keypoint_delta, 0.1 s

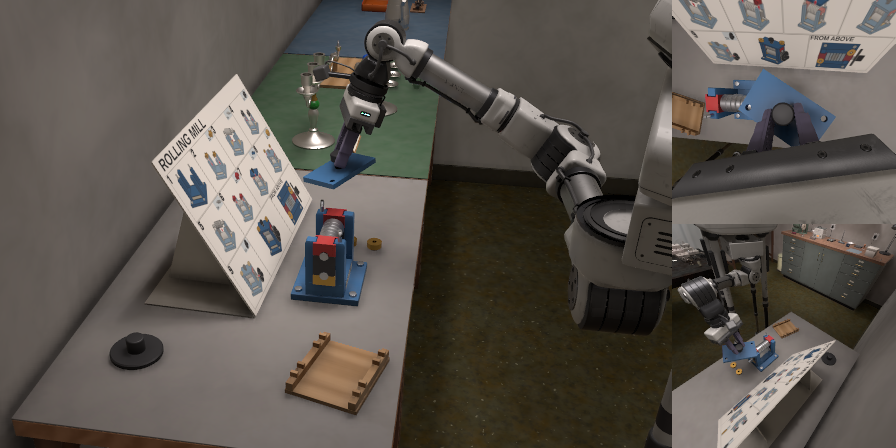R 14 585 1292, -33 94 -6, -10 3 99, 28. Base. Camera 788, 1 49 87, 100 -1 0

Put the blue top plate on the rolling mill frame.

R496500484498498512497497456 B500500500
